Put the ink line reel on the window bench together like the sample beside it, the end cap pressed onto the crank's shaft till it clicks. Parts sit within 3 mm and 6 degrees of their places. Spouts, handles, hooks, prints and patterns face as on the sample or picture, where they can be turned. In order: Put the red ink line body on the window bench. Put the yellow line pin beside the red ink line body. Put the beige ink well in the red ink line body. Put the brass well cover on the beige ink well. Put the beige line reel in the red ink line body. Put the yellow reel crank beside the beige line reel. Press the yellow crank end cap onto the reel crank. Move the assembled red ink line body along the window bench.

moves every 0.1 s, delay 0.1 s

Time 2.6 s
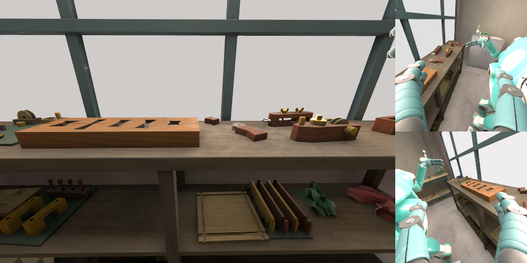C520 R551487278408509539540521589126t500425646i512574647m488574647e612530198 L434463279595522522524495403126t500575645i512426647m488426647e363504218 E516519

hold
R500495500e503493498 L500496499e504510514
R500486499501500500500e507480494 L499488497501500500500e511520535
R500478499502500499500e508469492 L499479497502500499500e516516546
R500475499e506466492 L499476499e517505546
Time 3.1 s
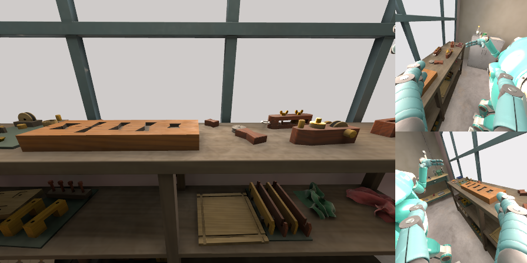C520 R551486277408509539540519590126t500425646i512574647m488574647e614527196 L434462277595521522524496403126t500575645i512426647m488426647e367515230 E516519

R500478499e502469492 L499479500e518498540
R500486501499500501500e498474491 L500485501499500501500e520496532
R500498502498500501500e498485492 L501495504498500501500e519500525
R501505502 L501502504e512503516
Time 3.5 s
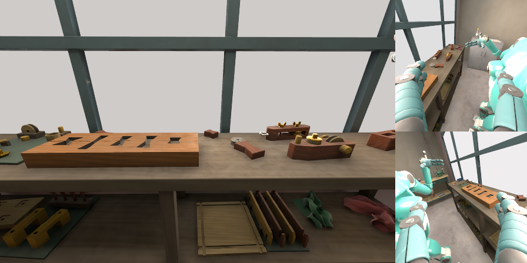C520 R550491276408509539540520590126t500425646i512574647m488574647e614527192 L434467277595522522523496403126t500575645i512426647m488426647e375526244 E516519

Le503503507
hold
hold
L500499499500500500500
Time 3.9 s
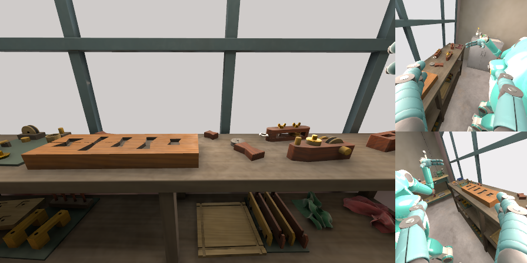C520 R551491276408509539540520589126t500425646i512574647m488574647e614527192 L434467277595522522523495403126t500575645i512426647m488426647e376526246 E516519

B502498500
B506494499
R501500501499500500500 B512488498
B518483497
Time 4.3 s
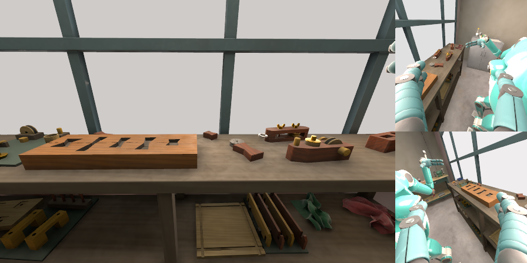C520 R551491276408509539540520589126t500425646i512574647m488574647e614527192 L434467277595522522523495403126t500575645i512426647m488426647e375526245 E516519

B523478496
B527474495
B530470494
B533467494
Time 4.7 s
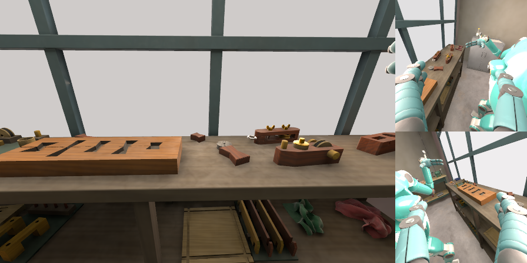C520 R551491276408510539540521589126t500425646i512574647m488574647e613527191 L434467277595522522523495403126t500575645i512426647m488426647e374526244 E516519

B535465493
B537464493
R500500500 B537464493
B536465494
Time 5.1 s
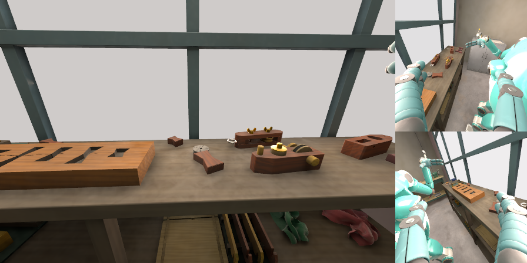C520 R551491276408510539540521589126t500425646i512574647m488574647e615527192 L434467277595522522523495403126t500575645i512426647m488426647e376526245 E516519

B534466494
B532468494
B529472494
L499500500 B525476495
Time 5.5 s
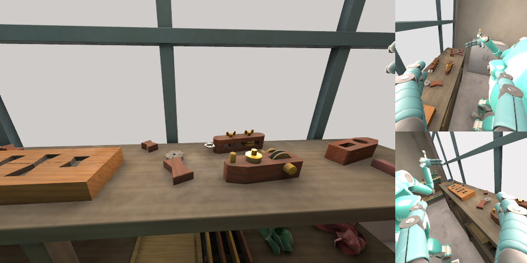C520 R551491276408509539540521589126t500425646i512574647m488574647e612527191 L434467277595522522523495403126t500575645i512426647m488426647e373526244 E516519

B520480496
B515485497
B510490498
B505495499
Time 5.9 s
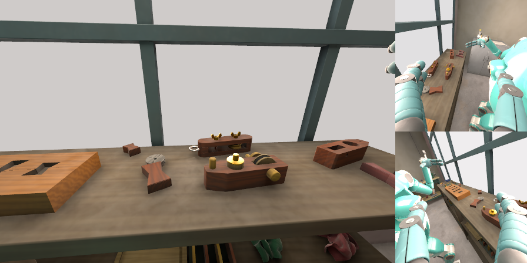C520 R551491276408509539540521589126t500425646i512574647m488574647e614527192 L434467277595522522523495403126t500575645i512426647m488426647e375526245 E516519

hold
hold
hold
hold
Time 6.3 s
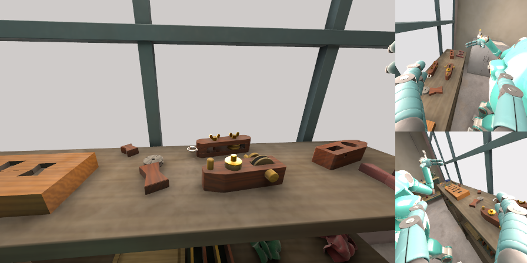C520 R551491276408510539540521589126t500425646i512574647m488574647e615527192 L434467277595522522523495403126t500575645i512426647m488426647e376526246 E516519

hold
E495501
E474506
E442513
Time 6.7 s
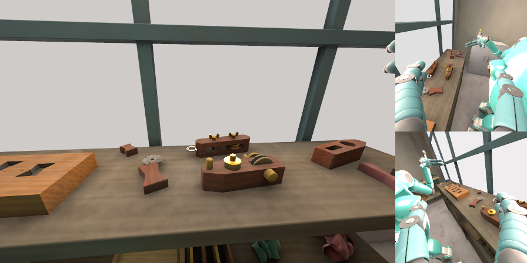C521 R549491278407509536537521590126t500425646i512574647m488574647e615526196 L433467275594522525526495404126t500575645i512426647m488426647e375526242 E514520

E410521
E391525
E389526
E407522
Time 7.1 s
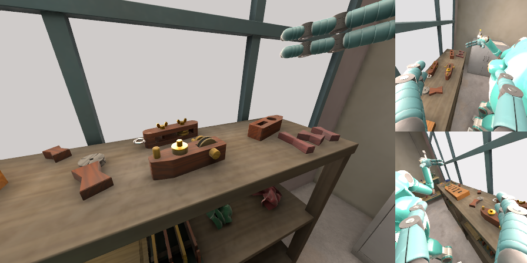C526 R524488294401509495497521598126t500425646i512574647m488574647e618524246 L418464244576522561563495423126t500575645i512426647m488426647e379523190 E490525

E440514
hold
hold
hold
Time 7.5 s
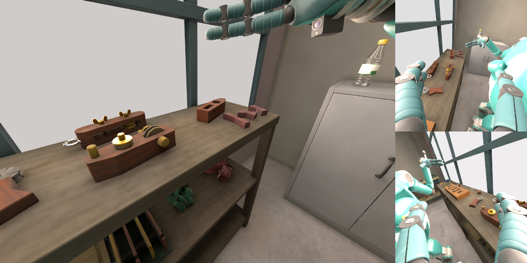C529 R509487297404509475477521595126t500425646i512574647m488574647e611523270 L416463227562522575578495437126t500575645i512426647m488426647e389522166 E478528

hold
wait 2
R500502503499503499500t500503500i500497500m500497500
R500504507499506498500t500512500i500489500m500489500
R500506512498509497500i500489500m500489500
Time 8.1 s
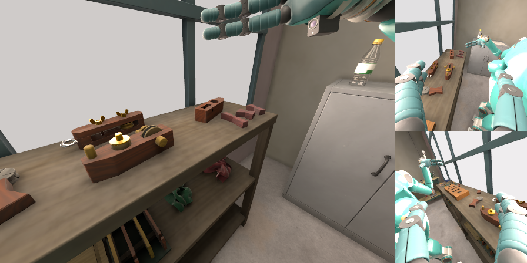C529 R509488298403510477480522595126t500427646i512571647m488571647e612522269 L416463227562522575578495438126t500575645i512426647m488426647e390522166 E478528

R499508515497513496500t500510499i500490499m500490499
R499510518496515495500t500507499i500490499m500490499
R499511519496516495500t500506500i500489500m500489500
R499511519496517495500t500506500i500488500m500488500
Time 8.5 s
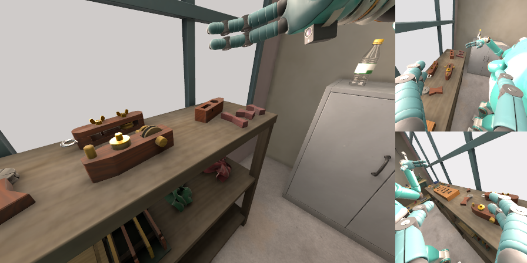C529 R509491305401515493497527596101t500440645i512558647m488558647e616520268 L416463227562522575578495438126t500575645i512426647m488426647e390522166 E478528

R499510519496517495500t500506500i500494500m500494500
R499510519496516495500t500507500i500495500m500495500
R499511519496516494500t500508500i500496500m500496500
R498510519496516494500t500500501i500496500m500496500
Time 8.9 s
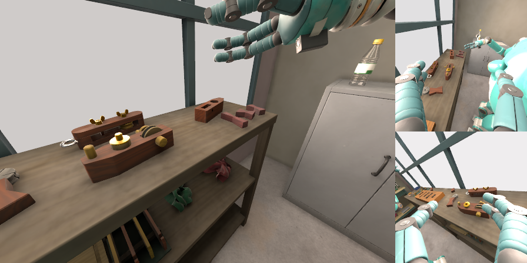C529 R508497315405524519526532591082t500448646i512548647m488548647e621513268 L416463227562522575578495438126t500575645i512426647m488426647e390522166 E478528

R498509519496516495500t500511500i500487499m500487499
R499510520496516495500t500503500i500499500m500499500
R499511520496517495500t500501499i500501500m500501500
R498510520496517495500t500498499i500505500m500505500
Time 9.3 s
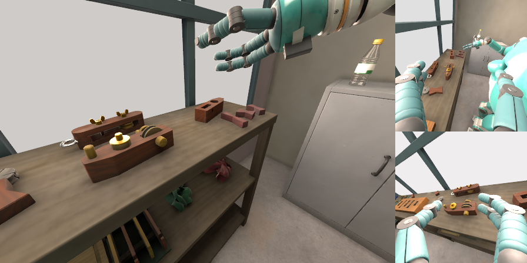C529 R508502324414534539550534580069t500455646i512541646m488541646e618513272 L416463227562522575578495438126t500575645i512426647m488426647e390522166 E478528

R498510521496517495500i500503500m500503500
R498510521496517494500
R498510521496517494500
R498510520496516495500
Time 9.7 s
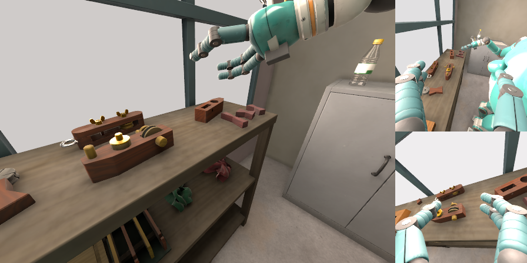C529 R507506333430543557571534562074t500454645i512544646m488544646e608518279 L416463227562522575578495438126t500575645i512426647m488426647e389522166 E478528

R498511520496516495500
R498510521496517494500
R498510521496517494500
R498510520496516495500
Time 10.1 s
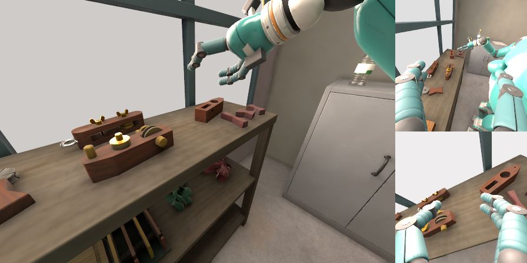C529 R507511343449552569586531540074t500454645i512545646m488545646e595521286 L416463227562522575578495438126t500575645i512426647m488426647e389522166 E478528

R498511521496516495500
R498511521496516494500e467503513
R497510521497516494500e463506510
R497510521497517495500
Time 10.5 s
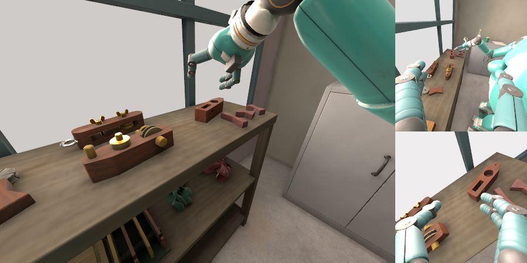C529 R506516352472560575595525516074t500454645i512545646m488545646e581522291 L416463227562522575578495438126t500575645i512426647m488426647e389522166 E478528

R497511521496517495500
R498510521496516495500e466497508
R498510521496516495500e462500504
R498510521496516495500e460500502
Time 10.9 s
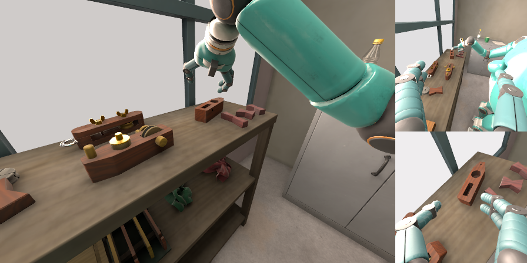C529 R506521361495565575598518491074t500454645i512545646m488545646e566522295 L416463227562522575578495438126t500575645i512426647m488426647e389522166 E478528

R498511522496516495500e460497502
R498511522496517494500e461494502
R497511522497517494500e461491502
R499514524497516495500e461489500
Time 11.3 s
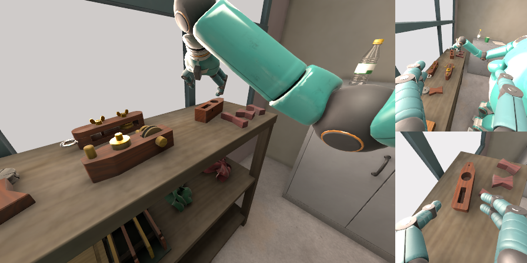C529 R505526370520570569594508466074t500454645i512545646m488545646e548519296 L416463227562522575578495438126t500575645i512426647m488426647e389522166 E478528

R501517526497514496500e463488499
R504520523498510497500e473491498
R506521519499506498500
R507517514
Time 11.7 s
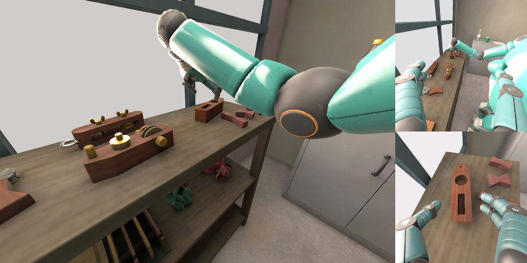C529 R507534380536571561586500449074t500454645i512545646m488545646e537515295 L416463227562522575578495438126t500575645i512426647m488426647e390522166 E478528

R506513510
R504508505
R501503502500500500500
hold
